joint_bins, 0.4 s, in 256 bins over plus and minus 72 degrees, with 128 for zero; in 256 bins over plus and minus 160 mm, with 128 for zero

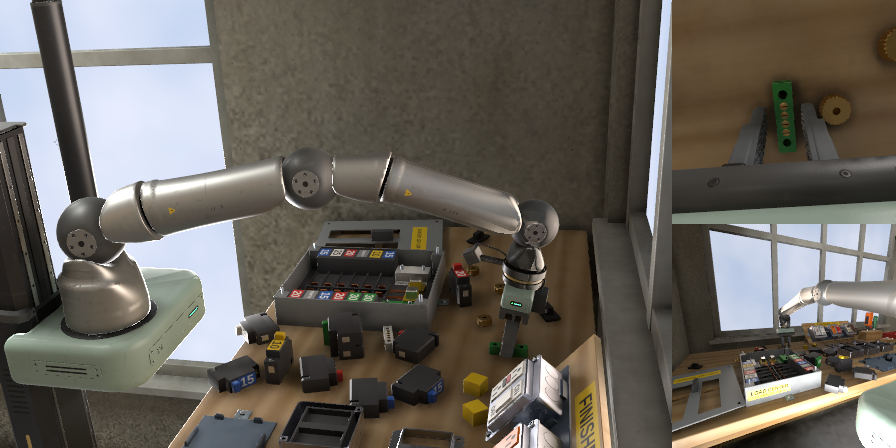R joints -11 73 -7 37 9 80 9, 720 114 20, -17 1 -99, 6 100 0, 30. Torso joints 548. Camera 779 -1079 703, -26 90 -36, 97 25 -7

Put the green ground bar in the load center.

128 128 128 127 128 128 128 0 128
